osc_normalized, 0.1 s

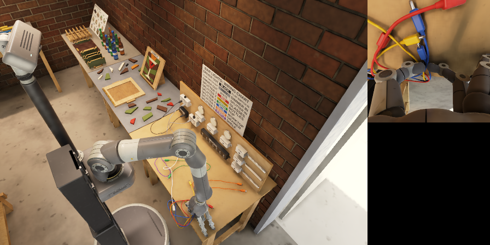R 377 -306 845, -17 -3 -98, 14 -99 0, 3, tips 0 -20 157, 30 123 158, 0 6 161, -30 120 161. Base. Camera 19 -713 2280, 38 56 -74, 83 -56 0

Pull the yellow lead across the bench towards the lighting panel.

[0.006, -0.001, 0.027, -0.006, -0.004, 0.000, 1.00, 0.000, 0.031, -0.019, 0.000, -0.022, 0.022, 0.000, -0.053, -0.031, 0.000, -0.020, 0.018, 0.000, 0.000, 0.000]
